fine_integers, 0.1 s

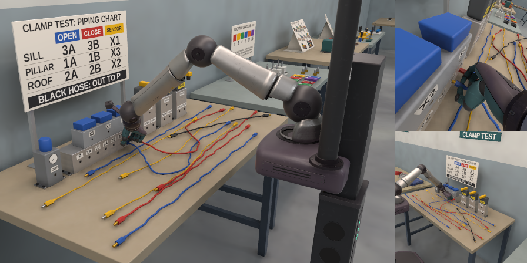R 739 28 26, 39 7 -92, 13 -99 -2, 2, tips 18 34 106, 18 58 107, 6 45 63, -10 43 56, -22 42 50. Base. Camera -234 1180 671, 46 -81 -37, -87 -49 2
73923,2766,2574,-30284,-1848,-6158,249,1823,3375,10594,1839,5770,10737,624,4478,6286,-1040,4305,5600,-2212,4176,5036,0,0,0

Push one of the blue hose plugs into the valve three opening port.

74060,2769,2593,-30248,-1873,-6167,0,1923,4975,9694,2139,4270,9837,626,4500,6276,-1050,4312,5608,-2161,4156,5055,0,0,0
